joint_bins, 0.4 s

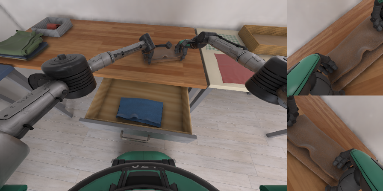R joints 81 29 -80 41 88 -35 -11, 748 -238 826, 12 7 -99, 94 30 13, 53, tips 15 13 125, 21 81 126, 4 81 125, -13 82 121, -27 84 110. L joints 81 -1 -86 42 37 -50 61, 715 -38 828, 14 -3 -99, -99 1 -14, 55, tips 15 -12 125, 21 -81 125, 4 -82 125, -12 -82 121, -27 -84 109. Torso joints 230. Base. Head 0 49. Camera 137 0 1268, 55 0 -84, 0 -100 0

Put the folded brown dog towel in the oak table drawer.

128 127 128 127 128 128 128 141 128 128 128 128 128 128 128 128 128 128 128 128 128 128 128 128 127 128 126 128 129 127 146 128 128 128 128 128 128 128 128 128 128 128 128 128 128 128 128 128 128 128 128 128
